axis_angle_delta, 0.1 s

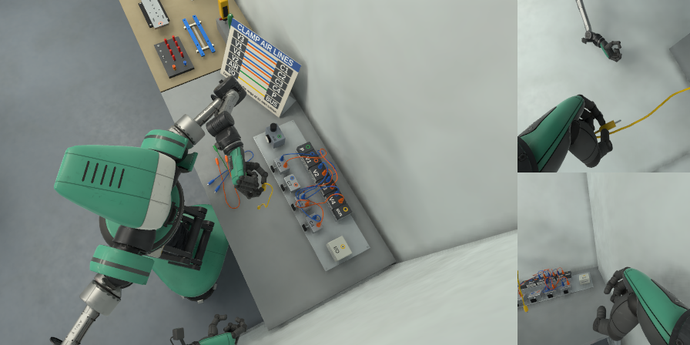R 416 -258 321, 7 70 -71, 98 9 19, 13, tips 17 27 107, 17 67 108, 6 43 74, -10 41 66, -22 39 60. L 427 97 533, 95 -13 -28, 13 99 0, 1, tips 18 -35 107, 18 -57 109, 6 -45 62, -10 -43 56, -22 -42 51. Base. Camera 482 -203 1425, -9 36 -93, 97 25 0

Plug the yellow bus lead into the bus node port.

right position: 0.0 0.0 0.0; gripper: 1.3; thumb: 0.0 0.0 0.0; index: 0.0 0.0 0.0; middle: 0.0 0.0 0.0; ring: 0.0 0.0 0.0; little: 0.0 0.0 0.0
left position: 0.0 0.0 0.0; gripper: 0.0; thumb: 0.0 -1.0 -0.5; index: 0.2 1.1 -0.7; middle: 0.0 0.0 0.0; ring: 0.0 0.0 0.0; little: 0.0 0.0 0.0
base: 0.0 0.0 0.0
